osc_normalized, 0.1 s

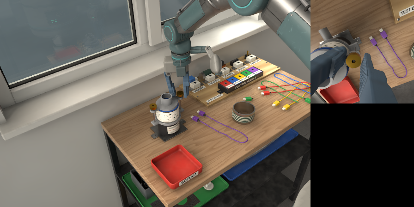R 702 -95 149, -4 -4 -100, -67 -74 5, 30. Camera 25 460 783, 67 -42 -61, -58 -81 -8

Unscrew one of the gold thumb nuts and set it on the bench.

[-0.011, 0.017, -0.001, -0.017, 0.032, -0.350, 0.33]
